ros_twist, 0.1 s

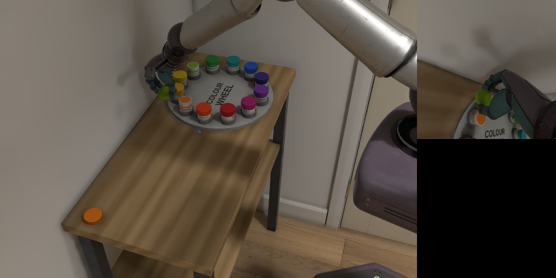R 729 -9 89, -3 -17 -98, 99 -11 -1, 35, tips 15 20 124, 24 70 126, 6 70 125, -10 43 56, -22 42 51. Base. Camera 11 785 848, 44 -60 -66, -83 -56 -4

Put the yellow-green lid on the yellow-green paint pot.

twist: {linear: {x: 0.053, y: -0.225, z: 0.000}, angular: {x: -0.14, y: 0.00, z: -0.08}}
gripper: {position: 0.020}
thumb: {thumb_x: 0.000, thumb_y: 0.000, thumb_z: 0.000}
index: {index_x: 0.000, index_y: 0.000, index_z: 0.000}
middle: {middle_x: 0.000, middle_y: 0.000, middle_z: 0.000}
ring: {ring_x: 0.000, ring_y: 0.000, ring_z: 0.000}
little: {little_x: 0.000, little_y: 0.000, little_z: 0.000}
cmd_vel: {linear: {x: 0.000, y: 0.000}, angular: {z: 0.00}}
